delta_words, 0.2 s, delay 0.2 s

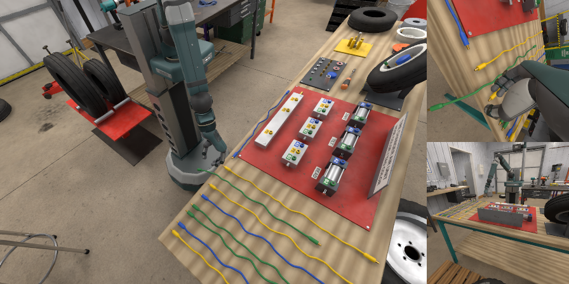R -67 632 420, -44 87 -23, 83 29 -47, 27, tips 15 26 124, 24 68 125, 7 68 125. Base. Camera 1570, -7 78 62, 100 8 0

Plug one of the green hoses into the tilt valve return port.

R left 23 up 11 away 32 ccw 25 tipleft 13 open 1t500499500i500500500m500500500 B500500500
